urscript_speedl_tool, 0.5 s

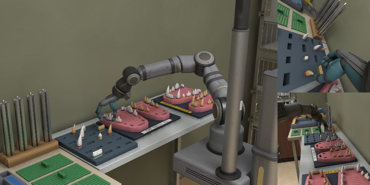R -134 715 1626, 1 100 -1, -100 1 7, 38, tips 13 14 104, 17 65 105, 3 65 105. Base. Camera 1605, 0 34 94, 100 0 0

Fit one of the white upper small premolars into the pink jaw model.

speedl(in_tool([0.074, 0.024, -0.001, -0.02, -0.01, 0.94]), a=5)
rq_move(135)
set_thumb([0.000, 0.000, 0.000])
set_index([0.000, 0.000, 0.000])
set_middle([0.000, 0.000, 0.000])
set_base([0.000, 0.000, 0.000])
